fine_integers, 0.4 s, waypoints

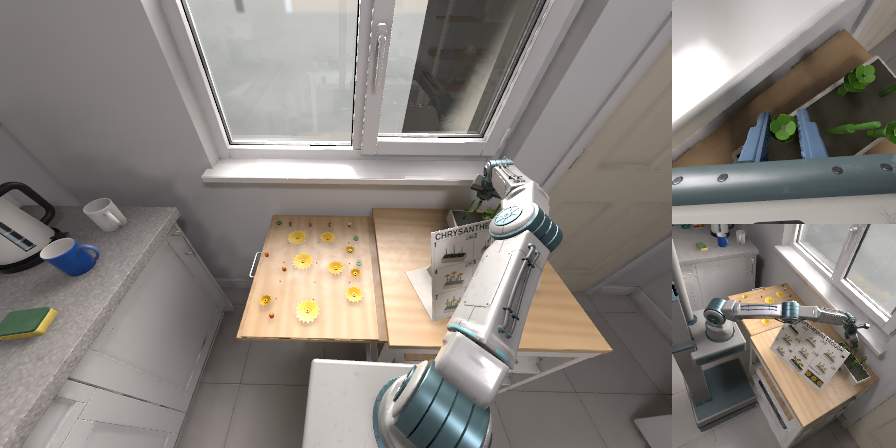R 790 -406 154, 47 -32 -82, -55 -83 1, 26. Base. Head 3 46. Camera 4 154 768, 70 3 -72, 5 -100 0
79020,-40580,15446,27177,-8110,8482,2631,0,0,0,494,7981

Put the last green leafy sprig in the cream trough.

79279,-40591,14540,27179,-8106,8483,37,12,-1,1,530,7994
